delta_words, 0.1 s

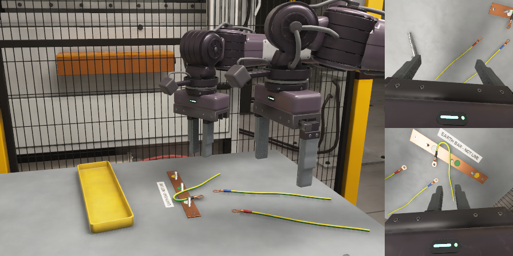R 16 256 730, 0 100 0, -76 0 66, 24. L 140 215 543, 0 100 0, -34 0 94, 110. Camera 345, 0 28 96, 100 0 0

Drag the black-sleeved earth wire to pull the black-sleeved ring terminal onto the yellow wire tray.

R down 25 tipaway 0 L down 25 tipaway 0
